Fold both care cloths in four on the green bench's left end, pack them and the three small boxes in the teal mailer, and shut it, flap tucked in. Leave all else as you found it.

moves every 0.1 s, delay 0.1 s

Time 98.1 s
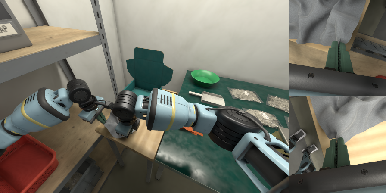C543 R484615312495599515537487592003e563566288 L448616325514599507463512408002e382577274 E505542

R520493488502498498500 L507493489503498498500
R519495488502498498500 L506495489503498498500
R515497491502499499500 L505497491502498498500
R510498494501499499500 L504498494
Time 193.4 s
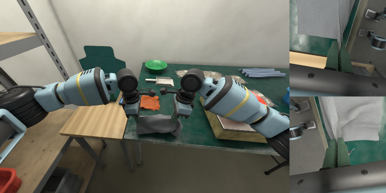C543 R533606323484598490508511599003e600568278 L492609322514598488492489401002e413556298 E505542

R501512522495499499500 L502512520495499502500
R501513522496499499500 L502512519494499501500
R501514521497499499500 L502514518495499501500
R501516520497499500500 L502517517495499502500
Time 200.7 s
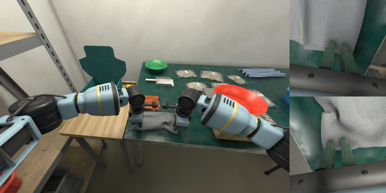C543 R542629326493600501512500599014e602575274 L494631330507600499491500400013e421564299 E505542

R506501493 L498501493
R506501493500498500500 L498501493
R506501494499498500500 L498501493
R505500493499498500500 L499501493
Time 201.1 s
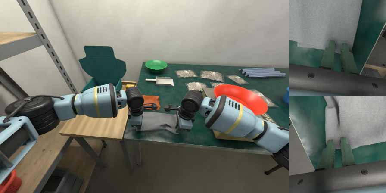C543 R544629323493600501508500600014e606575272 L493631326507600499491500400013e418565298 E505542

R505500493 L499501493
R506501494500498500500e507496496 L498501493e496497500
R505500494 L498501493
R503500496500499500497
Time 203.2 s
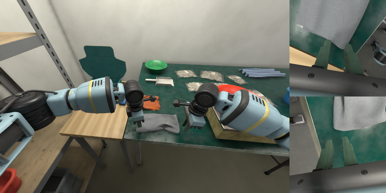C543 R549617319487599501505500600018e614570268 L493620326506600501524499403027e418560299 E505542

R505492496500500503500 L501496505499482500505
R505492497500500503500 L501497505499482500500
R505492497500500503504 L502498505500482501504
R505492497500500503500 L502499504500482501500
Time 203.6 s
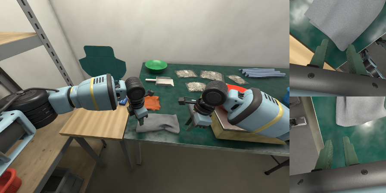C543 R551612317482598501505500600025e618568265 L493618329504600502553499415041e420559300 E505542

R505493498500500503500 L501500504499483500503
R504493498500500503500 L501500504499483500500
R504492498500500502504 L501501503499482500504
R504492499500500502500 L502502503499482499500
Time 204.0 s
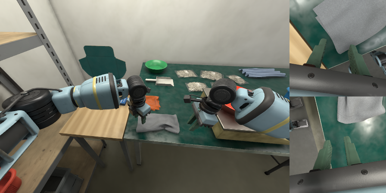C543 R553609316478598501505500600025e620568263 L494618330503600502571499430044e421559300 E505542

R503493499500500502500 L502503504499482499503e502500500
R503493499500500502500 L501503504499482499500
R504493499500500502503 L501504504499482499503
R504494498 L501505503498483499500
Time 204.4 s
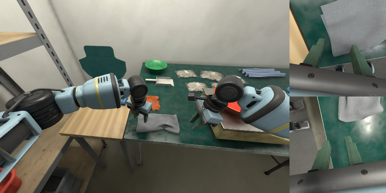C543 R555605316475597501506500600032e622566261 L494620332503600501590497456054e423561300 E505542

R503494498500500502500 L502505503499483499503
R503494499 L501506503499484500500
R503496500500500501500 L501506502499486500500
R502496500500500501500 L501505502499488499500
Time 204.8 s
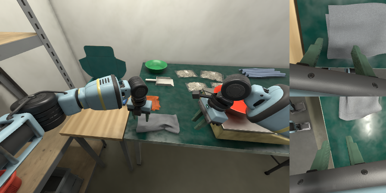C543 R557603315473596501505500600032e624565259 L495622333504600500598496480057e424563300 E505542

R502497500500500502503 L501505502500490499503
R502498500 L501504501500493500500
L501502500499495500500
L500501500
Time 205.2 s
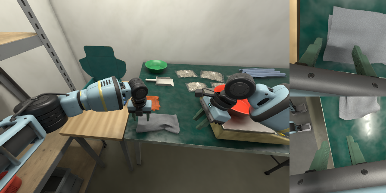C543 R557602315471596501505500600035e625565259 L495624334504600500600496492060e425564299 E505542

R500500500
hold
hold
L501505501
L502509501500499500500
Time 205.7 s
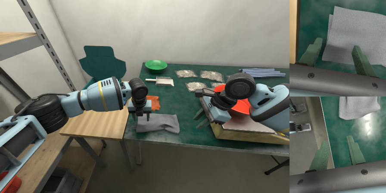C543 R557602315471596501505500600035e625565259 L495624334504600499600496495060e425565299 E505542

L503511501e504502500
L503510502501499500500
L502508502
L501507500
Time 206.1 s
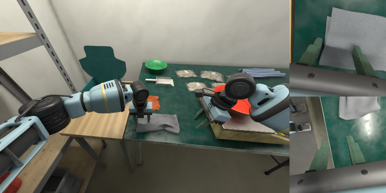C543 R557602315471596501505500600035e625565259 L497629334504600500600496496060e427566299 E505542

L500506500
L500505500500500500495
L501503500
L503502500500500500491
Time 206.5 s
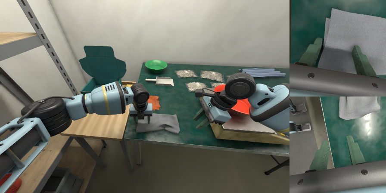C543 R557602315471596501505500600035e625565259 L497631335504600500600496496056e427567299 E505542

R500500500 L504501499
L505501499500500499490
L504501500
L504501500500500499497
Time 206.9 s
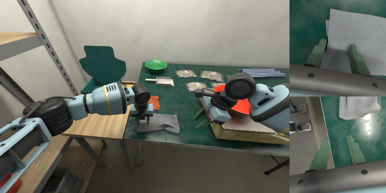C543 R557602315471596501505500600035e625565259 L498631334504600500600496496043e428567299 E505542

L504501500
L504501500499500499495
L504501499
L503501499
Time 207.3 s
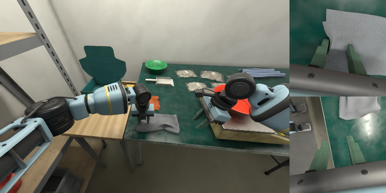C543 R557602315471596501505500600035e625565259 L499631334504600499600495496036e429568299 E505542

hold
hold
hold
L502502500500500500494
L503502500500500500490
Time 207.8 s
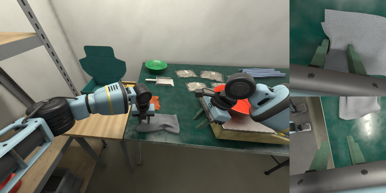C543 R557602315471596501505500600035e625565259 L500631334504600499600496496036e430568299 E505542

L504502500
L503502500500500500494
R500500500 L503502500
L502502500500500500496
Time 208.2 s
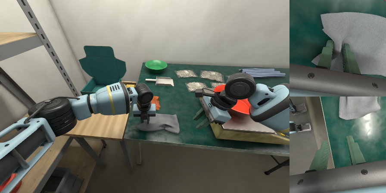C543 R557602315471596501505500600035e625565259 L501631334504600499600496496020e431568299 E505542

L503502500
L502502500500500500495
L503503500
L502503500500500500497
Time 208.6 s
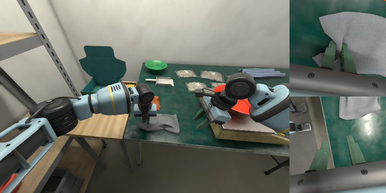C543 R557602315471596501505500600035e625565259 L502631334505600500600495496010e432568299 E505542

L503503500
L502503500500500501497
L503503500
L503503500
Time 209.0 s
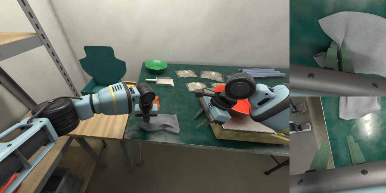C543 R557602315471596501505500600035e625565259 L503631334504600500600496496005e434568299 E505542

hold
hold
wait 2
L501499499
L502494500
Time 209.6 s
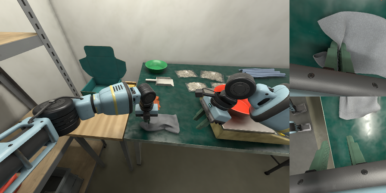C543 R557602315471596501505500600035e625565259 L504631334504600500600496496005e434568299 E505542

L501491501
L500490500
L499487500500500499500
L500483500500500498500
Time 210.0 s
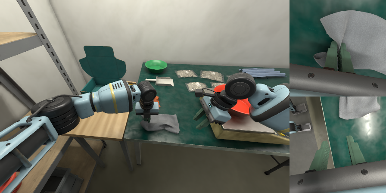C543 R557602315471596501505500600035e625565259 L504627334504600500600496496004e434566300 E505542

L501481500500500498500e495489502
L501482500500501498500
L501482500499501498500
L501483500499501498500
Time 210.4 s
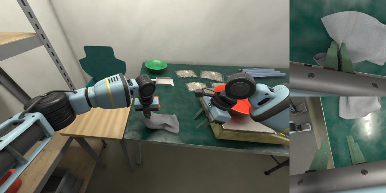C543 R557602315471596501505500600035e625565259 L504618334508600499600492495004e431562301 E505542

L501490500
hold
hold
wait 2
L500496500
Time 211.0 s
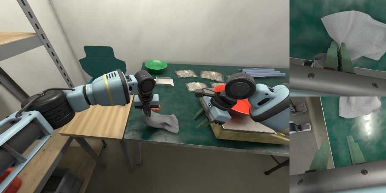C543 R557602315471596501505500600035e625565259 L505616334509600499599491495004e431561301 E505542

L499492500500500499500
L498486500500500497500
L498482500500501496500
L497477500500501495500
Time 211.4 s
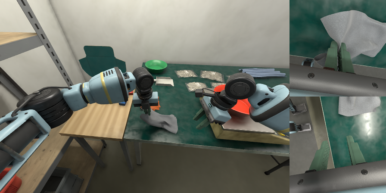C543 R557602315471596501505500600035e625565259 L504611334512599499599488494004e429560301 E505542

L495475500499501495500
L494474500499501495500e487489500
L494475500500501495500e488489500
L493474500500500495500e487491499
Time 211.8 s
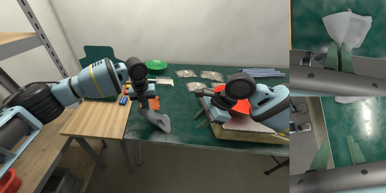C543 R557602315471596501505500600035e625565259 L502598334520598498598480493004e423555301 E505542

L491475500499500495500e486492498
L489476500499501495500
L487476500500501496500
L486477500500501496500
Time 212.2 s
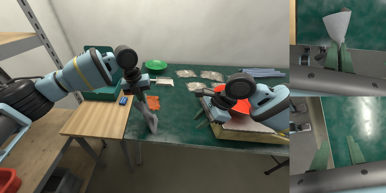C543 R557602315471596501505500600035e625565259 L498589334527596498596473492004e418552300 E505542

L485478500500501496500
L483480501500500496500
L483481501499500497500
L484484501499500498500
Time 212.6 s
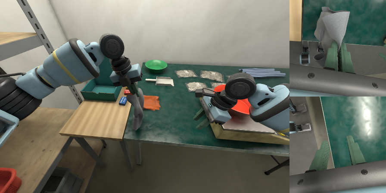C543 R557602315471596501505500600035e625565259 L490578335532595497594467492004e410549298 E505542

L485487501
L489490500500500499500
L492493500
hold
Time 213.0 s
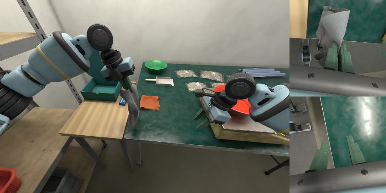C543 R557602315471596501505500600035e625565259 L484574335534594497594466492004e406548297 E505542

hold
hold
hold
hold
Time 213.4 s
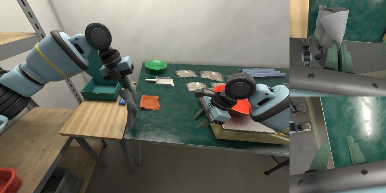C543 R557602315471596501505500600035e625565259 L484574335534594497594466492004e406548297 E505542

hold
hold
hold
hold
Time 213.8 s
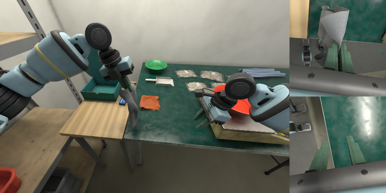C543 R557602315471596501505500600035e625565259 L484574335534594497594466492004e406548297 E505542

hold
hold
hold
hold
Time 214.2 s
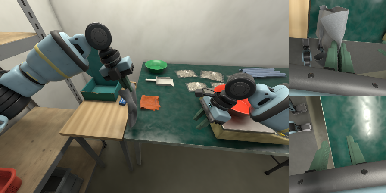C543 R557602315471596501505500600035e625565259 L484574335534594497594466492004e406548297 E505542

hold
hold
hold
L500503501
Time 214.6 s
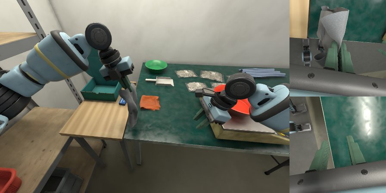C543 R557602315471596501505500600035e625565259 L484574335534594497594466492004e406548297 E505542

L502506502
L504510502500500501500
L506512502
L508514501500500502500
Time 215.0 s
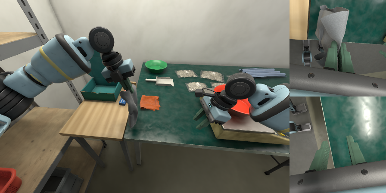C543 R557602315471596501505500600035e625565259 L486577336533594497594467492004e407549297 E505542

L511516500501500503500e508500503
L516515500501500503500e512501504
L519513499500500502500e516502505
L521513498500500502500e518503505
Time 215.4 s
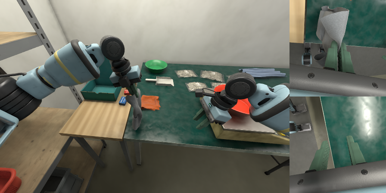C543 R557601315471596501505500600035e625565259 L491583336529596498595471492004e411550298 E505542

L522513498501500503500
L522514498500500503500
L521514499500500502500
L520516498500500502500
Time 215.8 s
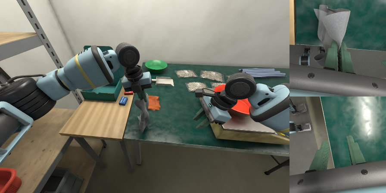C543 R557601315471596501505500600035e624565259 L502590335525597498596475492004e422552301 E505542

L518517498501500502500
L518517498501500502500
L518517499500500502500
L519517499500500502500
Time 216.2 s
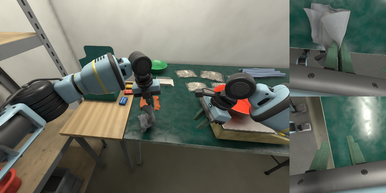C543 R557601315471596501505500600035e625565259 L510598334522598498597478492004e430555302 E505542

L519517499501500502500
L518518498501500503500
L517518498500500503500
L518517498500500503500
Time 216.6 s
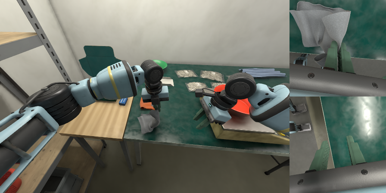C543 R557601315471596501505500600035e625565259 L518606333517598498598482492004e440557301 E505542

L518516499501500503500
L518515499501500503500e522501497
L516514499500500502500e520501497
L513510499500500502500
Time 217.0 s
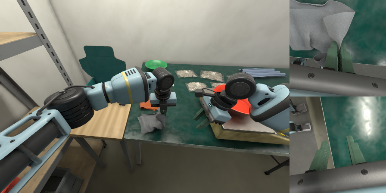C543 R557602315471596501505500600035e625565259 L526613333513599499599487491004e449559300 E505542

L511508499500500502500
L509506499
L506505499501500501500
L503502500
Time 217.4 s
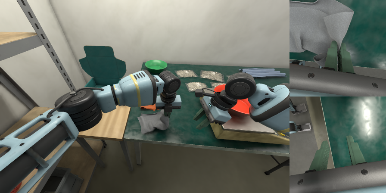C543 R557601315471596501505500600035e624565259 L530615332511599499599489491004e454559299 E505542

hold
hold
L497498500499500499500
L494497500499500498500
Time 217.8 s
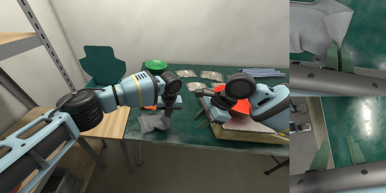C543 R557601315471596501505500600035e624565259 L530615332511599499599489491004e455559299 E505542

L490496500499499496500
L487495500499499494500
L484496500499499493500
L482498500499499493500
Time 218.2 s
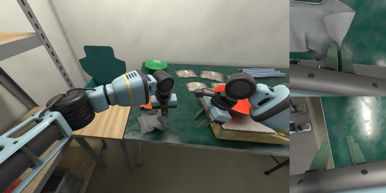C543 R557601315471596501505500600035e625565259 L524613332520598498598480493004e444561300 E505542

L482500501499499492500
L482502500499498492500
L482504500499498492500e470506498
L482506500498498493500e470508495
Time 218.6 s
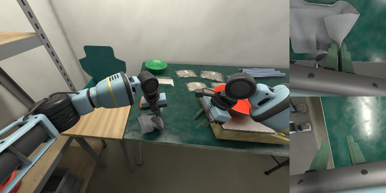C543 R557601315471596501505500600035e625565259 L516614332531595498595469496004e430565300 E505542

L482507501498498493500
L483509500498498492500
L485511500499498492500
L487513500499498492500
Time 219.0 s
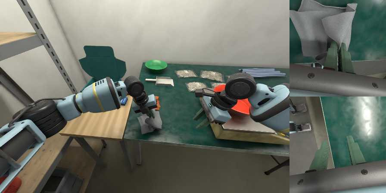C543 R557602315471596501505500600035e625565259 L509618332542591496591458500004e419571297 E505542

L490514500499499494500
L493513500499499495500
L495510500499499496500
L497508500499499498500
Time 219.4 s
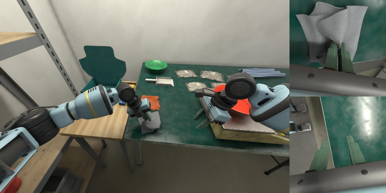C543 R557602315471596501505500600035e625565259 L506623332549587496587451502004e414575294 E505542

L499504500
hold
hold
L497500500501500505510
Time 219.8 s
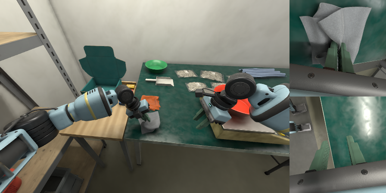C543 R557602315471596501505500600035e625565259 L505624332550587496587450503004e413576293 E505542

L494501500501500509521
L494500500501500511500
L493501500501500512514
L493500501501500511500
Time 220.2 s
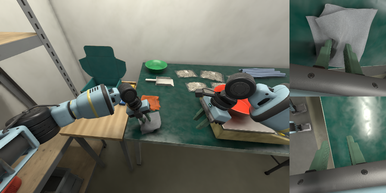C543 R557602315471596501505500600035e625565259 L502625332535593497594465502038e416572295 E505542

L493500500500500510514e508488506
L492500500500500511500
L492500500501500511514
L493500500501500511500
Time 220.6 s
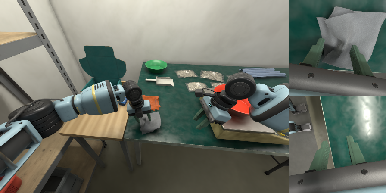C543 R557602315471596501505500600035e625565259 L499625333522598498598478502058e419569297 E505542

L493499500501500510503
L496496500501500507500
L499493500500501504500
L500490500500501502500
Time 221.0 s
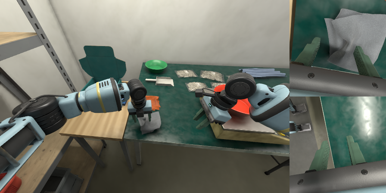C543 R557601315471596501505500600035e625565259 L497623333509600499600491501068e423565299 E505542

L501489500501501502500
L503487499502501502500
L505485498502502503503
L507483497503502503500
